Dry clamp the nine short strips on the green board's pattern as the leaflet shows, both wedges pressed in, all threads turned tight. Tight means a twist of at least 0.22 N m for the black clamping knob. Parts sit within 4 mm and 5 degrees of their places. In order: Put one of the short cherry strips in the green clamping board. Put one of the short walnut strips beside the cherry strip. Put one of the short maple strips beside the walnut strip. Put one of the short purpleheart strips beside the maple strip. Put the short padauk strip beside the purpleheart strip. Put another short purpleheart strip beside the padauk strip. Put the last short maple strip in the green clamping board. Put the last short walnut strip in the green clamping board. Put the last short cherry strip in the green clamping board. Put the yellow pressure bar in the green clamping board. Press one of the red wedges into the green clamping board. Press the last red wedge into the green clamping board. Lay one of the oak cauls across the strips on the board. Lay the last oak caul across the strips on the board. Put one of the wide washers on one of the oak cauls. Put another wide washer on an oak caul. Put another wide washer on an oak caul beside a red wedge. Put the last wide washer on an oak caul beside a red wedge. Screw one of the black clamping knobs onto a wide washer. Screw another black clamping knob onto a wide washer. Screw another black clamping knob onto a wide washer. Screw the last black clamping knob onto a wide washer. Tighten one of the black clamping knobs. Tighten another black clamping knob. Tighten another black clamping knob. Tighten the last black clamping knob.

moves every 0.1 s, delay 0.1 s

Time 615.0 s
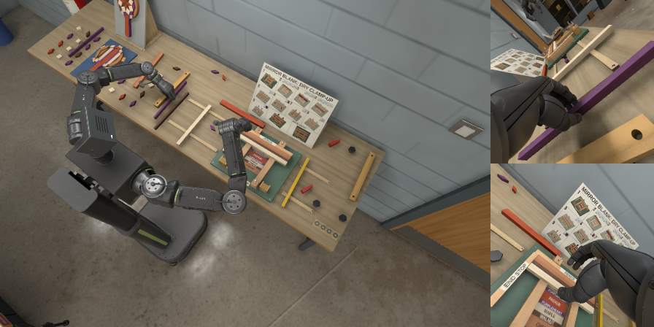C566 R502780417500600500558500581040t512513604i520565605m506565605r491533555l482533550e496754324 L399825497512599492415515550007t513469604i520449605m505449605r492466548l482466543e320762472

L533485492503481512500t501483493r499499499l500499499e522474505
L534490491503481512500e530474504
L534491491503481511500e533471502
L533491491503480511500e536472500
L534491491504480510500e540472498
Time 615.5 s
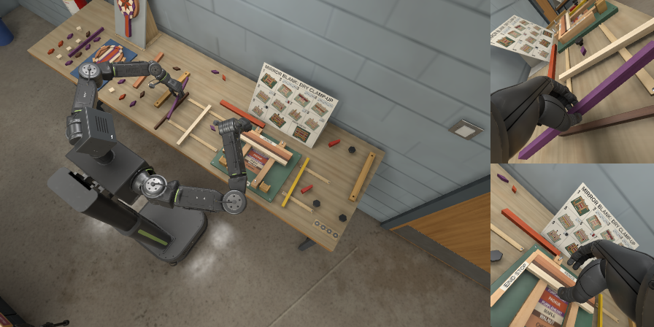C566 R502780417500600500558500581040t512513604i520565605m506565605r491533555l482533550e496755324 L414818494495600497403495522007t513469603i520449605m505449605r491465547l482465542e332748474

L535491492504479508500e542472495
L536491492504478506500e541476493
L536491491504478504500e538485493
L536491491504478502500e536492493
L536491490505478499500e532493492
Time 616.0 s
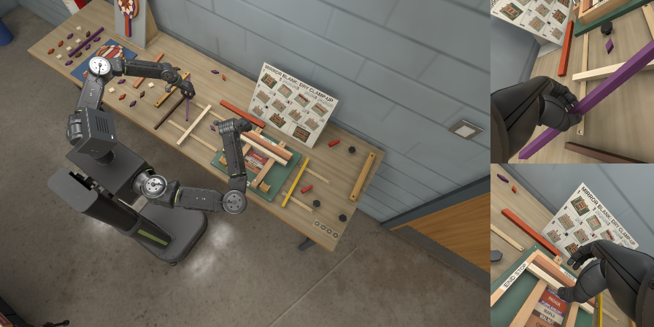C566 R502780417500600500558500581040t512513604i520565605m506565605r491533555l482533550e496755324 L428815491484599499401484493007t513469603i520449605m505449605r491465547l482465542e345740472

L536491490505478496500e529496492
L534491490505478493500e525499493
L533491491505479491500e523500493
L532492491506479490500e525498491
L531492491506480489500e525500491
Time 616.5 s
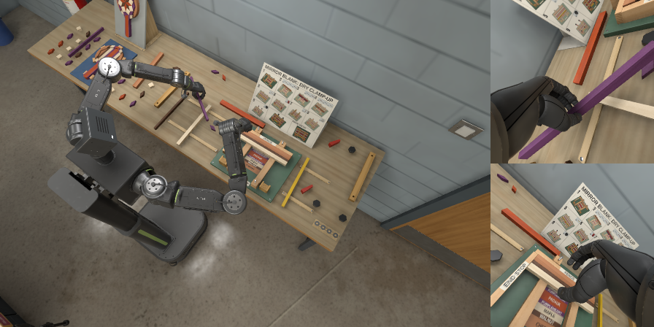C566 R502780417500600500558500581040t512513604i520565605m506565605r491533555l482533550e496755324 L445811487491600501410492458007t513469603i520450605m505449605r491465547l482465542e359737468

L531492491506480489500e525504491
L531492491506480489500e525509491
L531492491506480489500e527512490
L531493491507480489500e528517489
L531493491507480489500
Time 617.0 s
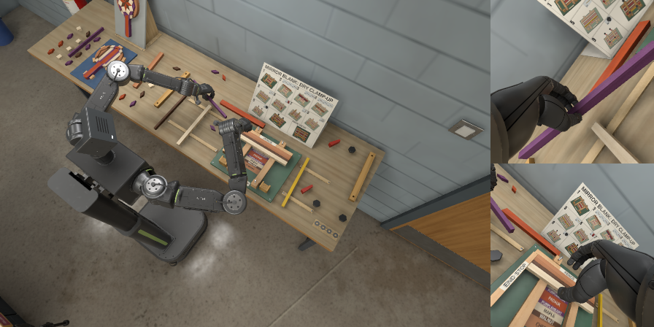C566 R502780417500600500558500581040t512513604i520565605m506565605r491533555l482533550e496755324 L460808484505599510426510433007t513469603i520450605m505449605r491465547l482465542e370740464

L529493491506481489500
L519495494504486492500
L509497497
hold
hold
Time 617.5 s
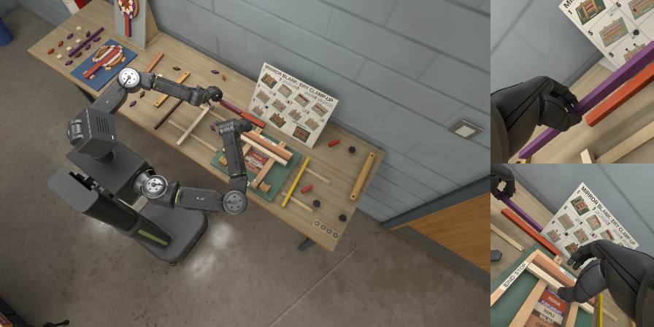C566 R502780416500600500558500581040t512513604i520565605m506565605r491533555l482533550e496755324 L470806481513598518444522420007t513469603i520450604m505449605r491465547l482465542e378744459

hold
hold
hold
L498499499
hold
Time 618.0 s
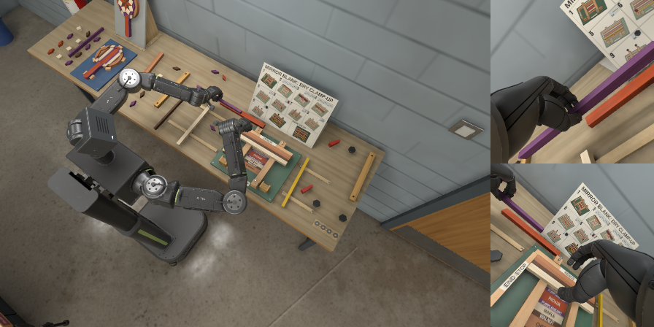C566 R502780417500600500558500581040t512513604i520565605m506565605r491533555l482533550e496755324 L470806481513598518444522420007t513469603i520450605m505449605r491465547l482465542e379744459

L497498500
hold
hold
hold
hold
B498496500
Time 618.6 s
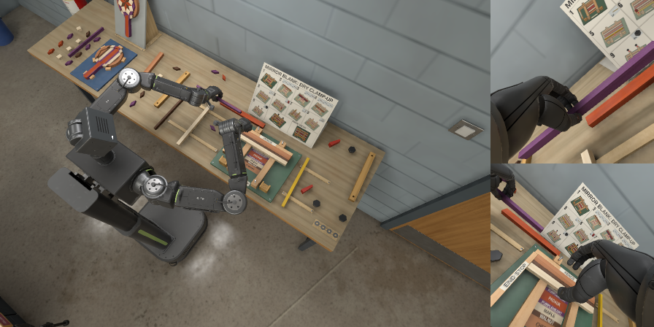C566 R502780417500600500558500581040t512513604i520565605m506565605r491533555l482533550e496755324 L470806481513598518444522420007t513469603i520450604m505449605r491465547l482465542e378743459

B495488500
B492478500
B488470501
B485462501
Lt503483493r500499500 B482456501
